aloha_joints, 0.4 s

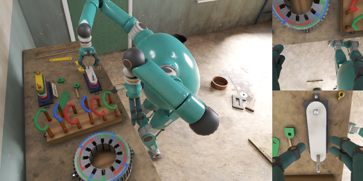R joints 145 71 -102 122 -66 75 64, 421 -139 135, 1 1 -100, -98 -18 -1, 47, tips 0 -32 146, 12 32 147, -12 32 146. L joints 128 121 -56 130 -47 114 -41, 269 357 271, 0 0 -100, 0 -100 0, 126, tips 0 75 145, 12 -74 147, -12 -74 147. Torso joints 371. Base. Camera 391 832 846, -20 -69 -70, -97 25 3
[2.226, 2.109, -0.972, 2.271, -0.823, 1.981, -0.711, 1.00, 0.000, 0.075, 0.145, 0.012, -0.074, 0.147, -0.012, -0.074, 0.147, 2.526, 1.234, -1.786, 2.121, -1.159, 1.316, 1.110, 0.37, 0.000, -0.032, 0.146, 0.012, 0.032, 0.147, -0.012, 0.032, 0.146, 0.371, 0.000, 0.000, 0.000]

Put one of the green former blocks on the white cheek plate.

[2.225, 2.109, -0.973, 2.272, -0.823, 1.980, -0.711, 1.00, 0.000, 0.075, 0.145, 0.012, -0.074, 0.147, -0.012, -0.074, 0.147, 2.526, 1.198, -1.850, 1.955, -1.143, 1.314, 1.246, 0.38, 0.000, -0.033, 0.145, 0.012, 0.032, 0.147, -0.012, 0.032, 0.147, 0.371, 0.000, 0.000, 0.000]
